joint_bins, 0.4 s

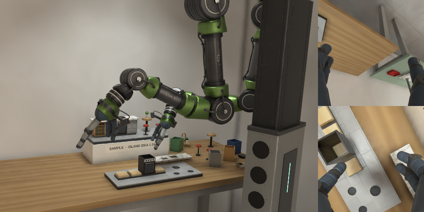R joints -29 -1 95 42 -87 64, 430 67 141, 31 25 -92, 72 -69 6, 87, tips 0 -52 146, 12 52 146, -12 51 147. L joints 66 -17 131 -6 -69 -137, 263 541 273, 40 7 -91, -17 98 0, 126, tips 0 75 145, 12 -74 147, -12 -74 147. Torso joints 837. Base. Camera -629 1223 580, 66 -73 -17, -73 -68 4

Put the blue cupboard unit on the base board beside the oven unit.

164 111 146 118 147 174 176 128 128 128 128 128 128 128 128 128 128 128 128 128 128 128 255 128 128 128 128 128 128 128 128 128 128 128 128 128
